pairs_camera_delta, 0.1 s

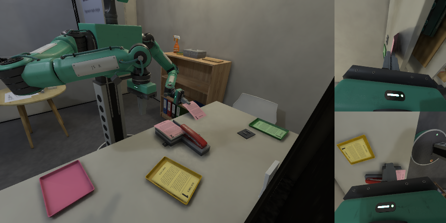R -98 -1 592, -4 87 49, -77 -34 54, 0. L 144 -53 1025, 63 53 -56, -14 79 59, 2. Base. Camera 1361, 4 -87 -49

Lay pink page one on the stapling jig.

R: position x=+0 y=+0 z=+0 grip=+1 | L: position x=-26 y=-21 z=-34 rotation rx=-0.2 ry=+0.1 rz=-0.2 grip=-2 | base forward=+0 left=+0 turn_left=+0.0
